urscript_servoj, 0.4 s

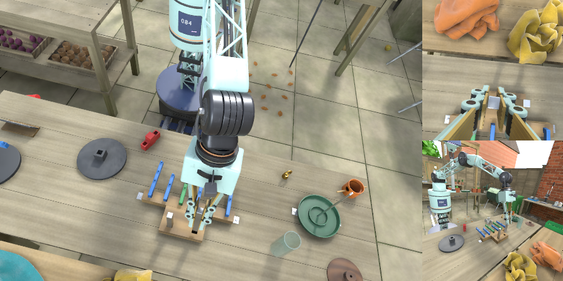R joints -15 66 44 -7 52 21, 1169 277 974, 32 -1 -95, -5 -100 0, 14. Torso joints 159. Base. Camera 1386 271 1679, -56 -1 -83, -20 97 12
servoj([-0.2663, 1.1470, 0.7757, -0.1206, 0.9070, 0.3723])
rq_move(234)
set_torso([0.159])
set_base([0.000, 0.000, 0.0000])

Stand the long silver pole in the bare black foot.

servoj([-0.2665, 1.1402, 0.7630, -0.1194, 0.9298, 0.3704])
rq_move(255)
set_base([0.000, 0.000, 0.0001])
